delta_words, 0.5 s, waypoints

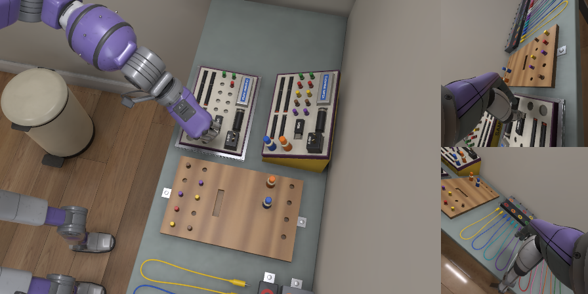R -215 785 -58, -10 99 0, 99 10 -7, 96, tips 15 -12 123, 21 106 124, 4 106 125, -13 107 122. L -45 869 394, 37 91 20, -57 6 82, 8, tips 15 -31 125, 15 -63 126, 6 -44 73, -10 -40 66. Base. Camera 914, -1 93 37, 100 2 0

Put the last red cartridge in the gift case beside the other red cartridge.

R right 0 L left 63 down 11 near 158 tipaway 3 tipleft 1 close 1t500500500i500501500m500501501r500500499
